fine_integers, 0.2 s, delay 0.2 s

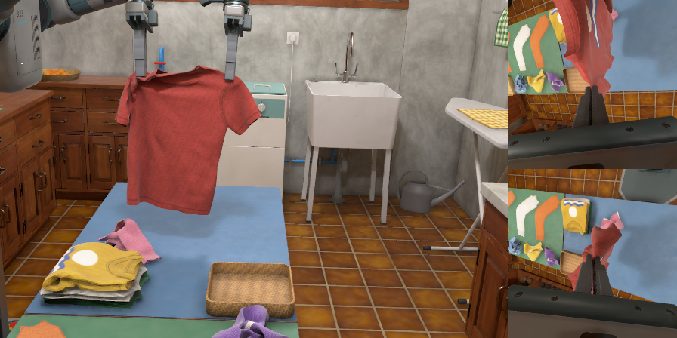R 474 -159 1257, 6 -31 -95, -1 95 -31, 5. L 702 -157 1257, -5 -31 -95, -1 95 -31, 3. Base. Camera 770 -1662 1476, 0 96 -30, 100 1 3
47423,-15935,125698,-259,30457,-4815,457,70174,-15695,125715,28,-30540,4822,257,0,0,0

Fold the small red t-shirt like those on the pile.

47404,-15647,125399,-249,30488,-4825,627,70288,-15440,125401,9,-30571,4828,0,-5,2,2
